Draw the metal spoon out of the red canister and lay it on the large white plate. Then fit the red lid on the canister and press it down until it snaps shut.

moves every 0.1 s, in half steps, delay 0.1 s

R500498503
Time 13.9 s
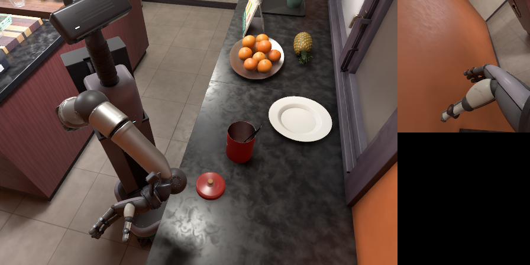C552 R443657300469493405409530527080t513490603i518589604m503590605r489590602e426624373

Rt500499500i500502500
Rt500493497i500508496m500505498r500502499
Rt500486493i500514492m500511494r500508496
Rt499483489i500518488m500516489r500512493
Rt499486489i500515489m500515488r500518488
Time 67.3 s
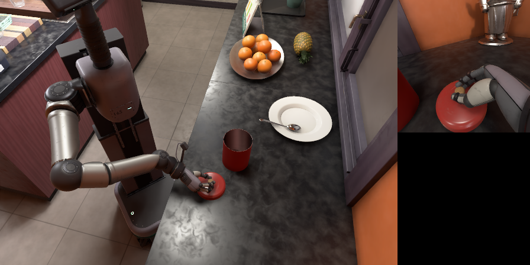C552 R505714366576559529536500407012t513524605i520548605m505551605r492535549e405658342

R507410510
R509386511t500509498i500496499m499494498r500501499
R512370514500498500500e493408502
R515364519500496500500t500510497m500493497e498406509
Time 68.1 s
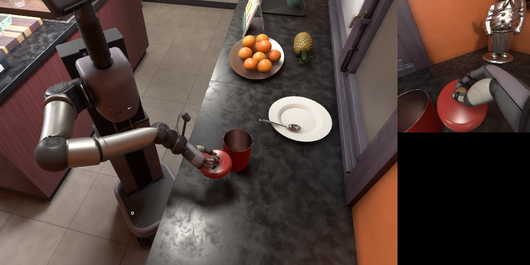C552 R510681371575559531538500408008t513526605i519544605m505550606r491536547e405635343

R583462595500492500500m500492496
R586486598
R582498594500494500500
R567504581
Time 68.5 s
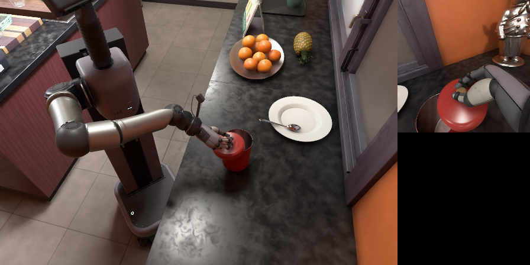C552 R522675385573559534542500409008t513526605i519544605m506550605r491536547e418630350

R551504563500496500500
R531504540
R516500521
hold
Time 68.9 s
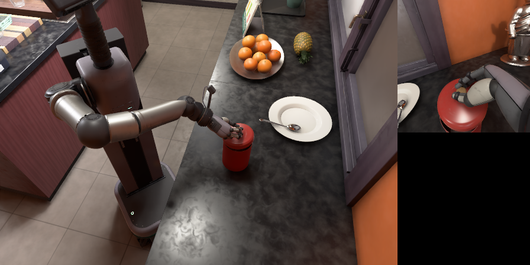C552 R530675394573559535543500410008t513526605i519544605m506550605r491536547e429631358

hold
hold
R500510503506500505500
R502520504510500512500
R502530504511500515500
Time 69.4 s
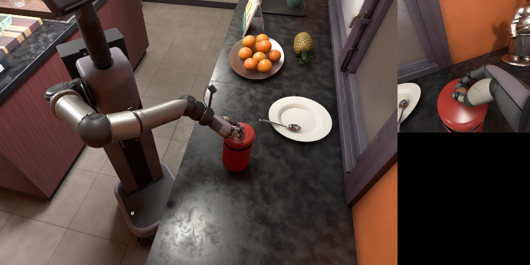C552 R530676395572559536544501410008t513526605i519544605m506550605r491536547e430631358

R502532504508498512500e507516501
R501532501e507522498
R501530501
R499528501t499509497i500499500
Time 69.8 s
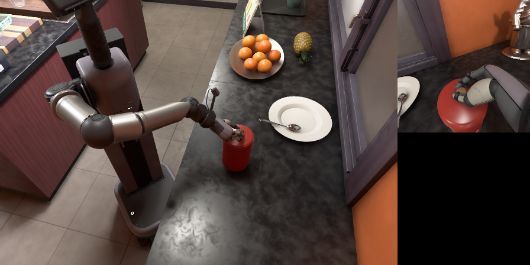C552 R531680395568562539544508410008t513526605i519544605m506550605r491536547e431633359

R499526501t499507498i500501500m499493497
hold
Rm499494497
R499504501t499508498i500499500
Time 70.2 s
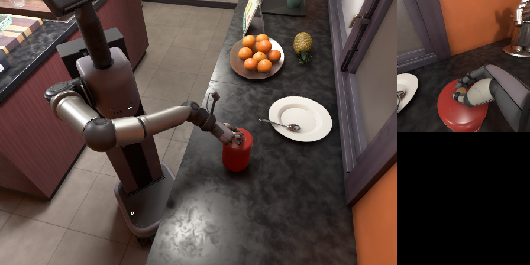C552 R531684395568562539544508411009t513526605i519545605m505550605r491536547e432636358

Rt499509497i500498499m500493497
Rt499510497i500497499
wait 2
R500508503
R502512504
R504518504
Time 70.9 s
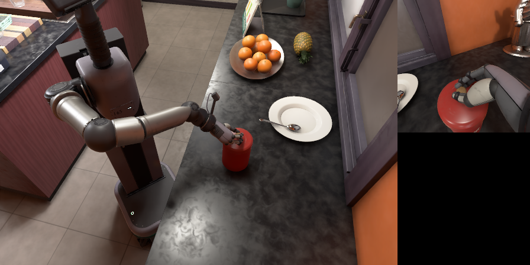C552 R531685395568562539544508411008t514527604i520544605m506550605r491536547e432636358

R503520506
R503520506
R503520506
Rt500511497i499497499m499494499
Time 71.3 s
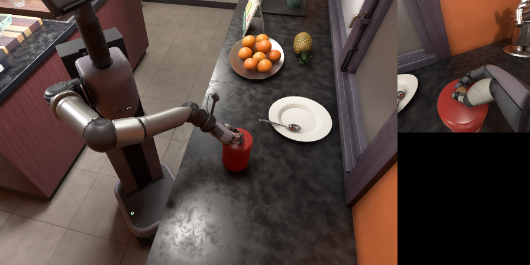C552 R531685395569562539544508410008t514527604i520544605m506550604r491536547e432636359

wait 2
R500514503t499505498i499498499m499497499
R499508501t499500500i500500499m500499500
R499504501t500498500i500501500m500501500
Rt500497500i500503500m500503500
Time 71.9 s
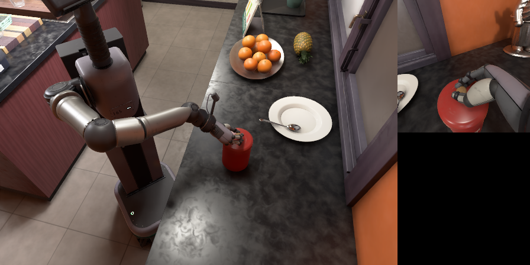C552 R531685395568562539544508410008t515526604i520545605m506550604r491536547e432636359

R499500501t500496500i500504500m500504500
R497496500t499492500i501513500m500509501r500499502
R497482500t499485500i502523500m500518502r500499504
R497464497t499483500i500525500m500528501r500498505
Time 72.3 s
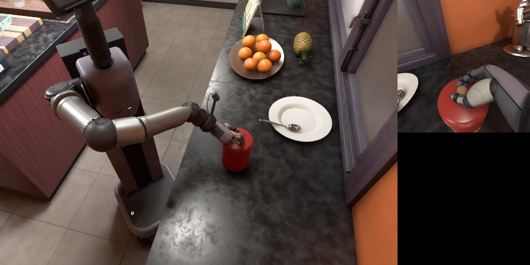C552 R531685396568562539544508411017t514522604i520550605m507553603r492536548e432636359

R494436497t499488500i499515500m498520500r500499505
R490414496m498506500r500499504
R480394492m499497501
R475384488e457438493
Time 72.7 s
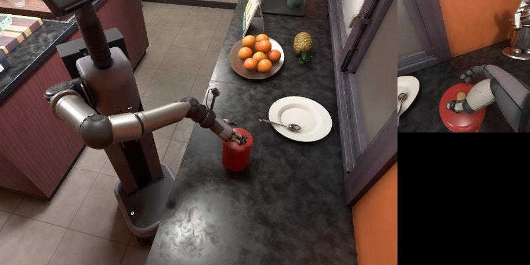C552 R530678395568562539544509410056t513506605i520573605m505577605r492534554e430631358

R474392487m500498500e459448492
R477412490
R484444494
hold
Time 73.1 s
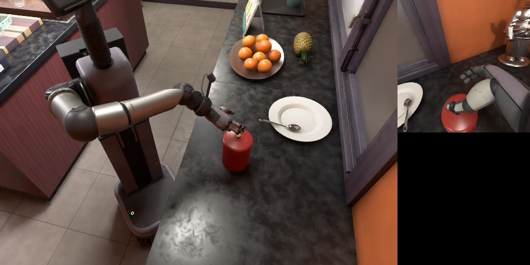C552 R527661393568562539544509410055t513505605i520573605m505573605r492533555e424622357

hold
hold
hold
hold
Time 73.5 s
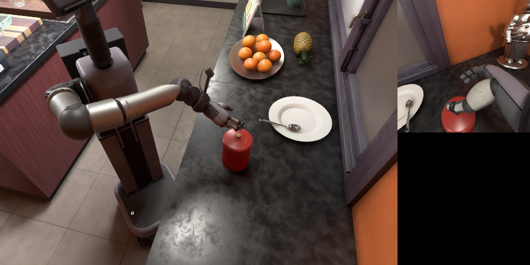C552 R526658393568562539544509411055t513505605i520573605m505573605r492533555e422621357

hold
hold
hold
hold
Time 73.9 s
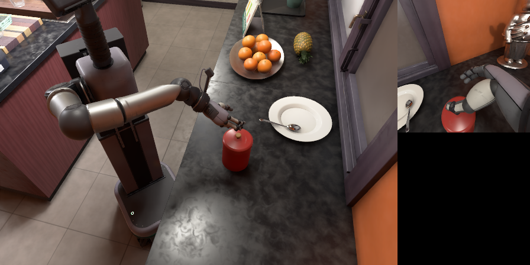C552 R526658393568562539544509411055t513505605i520573605m505573605r492533555e422621357

hold
hold
hold
hold
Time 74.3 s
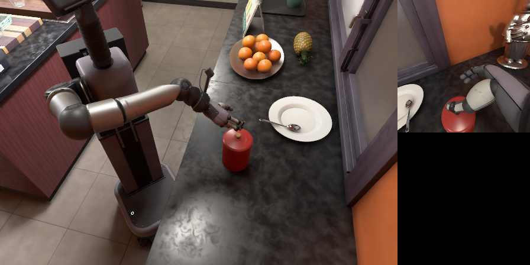C552 R526658393568562539544509411055t513505605i520573605m505573605r492533555e422621357

done
